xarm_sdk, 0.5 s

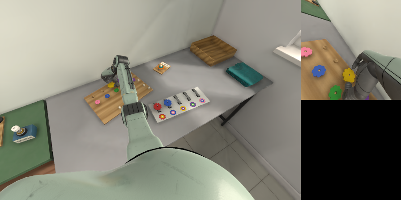R 583 554 26, 0 0 -100, 10 100 0, 33, tips 21 20 132, 21 92 134, 8 53 89, -13 48 80. Base. Head 24 54. Camera 97 30 740, 54 24 -81, 41 -91 0
arm.set_servo_cartesian([583.0, 553.9, 26.4, -180.0, -0.2, 174.3])
arm.set_gripper_position(241)
arm.move_thumb(21.0, 20.3, 131.7)
arm.move_index(21.4, 91.7, 133.6)
arm.move_middle(8.0, 52.5, 89.5)
arm.move_ring(-13.3, 48.3, 79.5)
base.move(0.0, 0.0, 0.0)
head.move(24.1, 54.1)

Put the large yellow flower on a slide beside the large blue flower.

arm.set_servo_cartesian([582.8, 554.4, 17.2, -180.0, -0.1, 174.3])
arm.move_thumb(21.0, 20.2, 131.7)
arm.move_index(21.3, 91.4, 133.7)
arm.move_middle(8.0, 52.5, 89.6)
arm.move_ring(-13.3, 48.3, 79.6)
